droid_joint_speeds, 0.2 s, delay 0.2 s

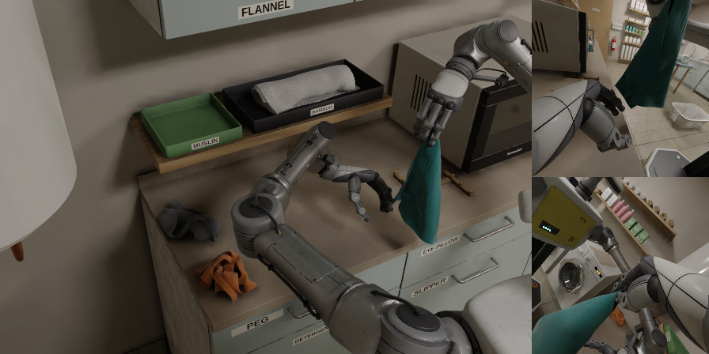R joints 82 41 -32 84 139 -94 -60, 565 -28 343, -12 40 -91, -67 64 37, 0, tips 19 54 131, 28 60 137, 7 55 135, -11 52 132. L joints 76 41 -64 71 140 -76 -21, 616 42 100, -69 -24 -68, -28 96 -5, 47, tips 13 -19 134, 24 -83 136, 6 -82 135, -11 -83 131. Torso joints 663. Base. Camera -330 543 996, 78 -18 -61, -23 -97 -1

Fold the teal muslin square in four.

[0.00, 0.00, 0.00, 0.00, 0.00, 0.00, 0.00, 1.00, 0.000, 0.000, 0.000, 0.000, 0.000, 0.000, 0.000, 0.000, 0.000, 0.000, 0.000, 0.000, -0.02, -0.24, 0.02, -0.33, 0.07, -0.21, 0.08, 0.56, 0.000, 0.000, 0.000, 0.000, 0.006, 0.000, 0.000, 0.009, 0.000, 0.000, 0.000, 0.000, 0.000, 0.000, 0.000, 0.00]
